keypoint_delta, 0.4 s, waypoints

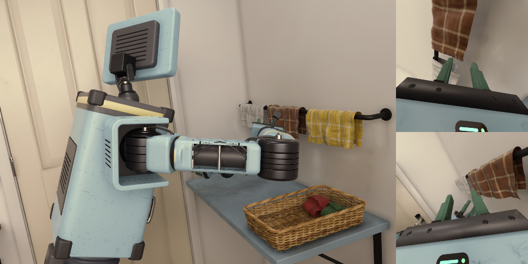R 239 211 1232, 17 -19 97, 96 26 -11, 41. L 252 331 1445, 85 -43 30, 40 90 16, 40. Base. Camera 1352, -2 17 98, 99 13 0

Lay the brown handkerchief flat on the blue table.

R502548523543442477540474473 L500500500 B500500500
